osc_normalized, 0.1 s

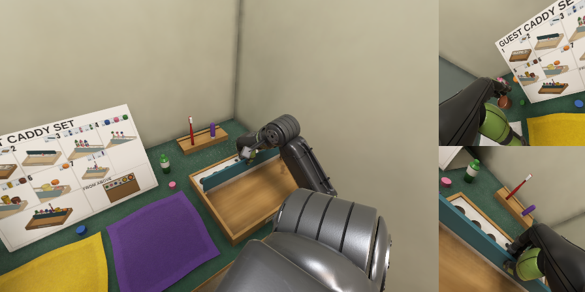R 301 -508 100, 1 -11 -99, 97 -26 4, 4, tips 15 36 125, 21 55 126, 5 55 125, -13 53 121, -27 55 109. L 558 90 238, 0 0 -100, -100 0 0, 96, tips 15 12 123, 21 -106 124, 4 -106 125, -13 -107 122, -28 -104 102. Base. Head -52 40. Camera 74 -69 572, 47 -60 -64, -79 -62 0

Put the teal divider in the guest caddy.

[0.000, 0.000, 0.000, 0.000, 0.000, 0.000, 1.00, 0.000, 0.000, 0.000, 0.000, 0.000, 0.000, 0.000, 0.000, 0.000, 0.000, 0.000, 0.000, 0.000, 0.000, 0.000, 0.000, 0.000, 0.000, 0.000, 0.000, 0.000, -1.00, 0.000, 0.000, 0.000, 0.000, 0.000, 0.000, 0.000, 0.000, 0.000, 0.000, 0.000, 0.000, 0.000, 0.000, 0.000, 0.000, 0.000, 0.000, 0.000, 0.000]
